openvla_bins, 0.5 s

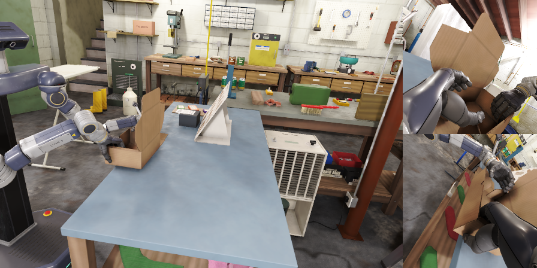R -375 106 1086, 5 92 39, 23 -39 89, 4, tips 16 38 122, 21 56 123, 4 58 123, -12 60 122, -28 61 109. L -296 -23 1254, -27 48 -84, -90 19 40, 61, tips 20 -10 125, 21 -86 125, 4 -86 125, -12 -88 121, -23 -93 107. Base. Camera 575, 7 -92 -38

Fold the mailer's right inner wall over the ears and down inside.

128 127 124 126 131 119 0 128 128 128 128 128 128 128 128 128 128 125 127 128 128 128 128 128 129 128 128 128 167 128 128 128 128 128 128 128 128 128 128 128 128 128 128 128 128 128 128
